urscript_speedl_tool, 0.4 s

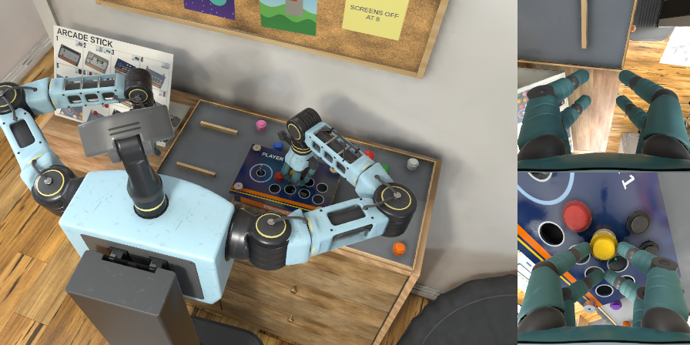R 99 1130 814, 0 100 0, 77 0 64, 28, tips 19 -22 131, 19 22 131, -19 7 127, -19 -7 127. L -308 1066 889, 0 100 0, -26 0 -96, 34, tips 18 25 131, 19 -25 131, -19 -25 131, -19 25 131. Base. Camera 1227, -1 81 59, 100 1 0

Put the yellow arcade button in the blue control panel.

speedl(in_tool([0.001, -0.001, 0.015, 0.00, 0.00, 0.00]), a=5) # right
rq_move(226) # right
set_thumb([0.000, 0.000, 0.000]) # right
set_index([0.000, 0.000, 0.000]) # right
set_middle([0.000, 0.000, 0.000]) # right
set_ring([0.000, 0.000, 0.000]) # right
speedl(in_tool([0.000, 0.000, 0.000, 0.00, 0.00, 0.00]), a=5) # left
rq_move(177) # left
set_thumb([0.000, 0.000, 0.000]) # left
set_index([0.000, 0.000, 0.000]) # left
set_middle([0.000, 0.000, 0.000]) # left
set_ring([0.000, 0.000, 0.000]) # left
set_base([0.000, 0.000, 0.000])
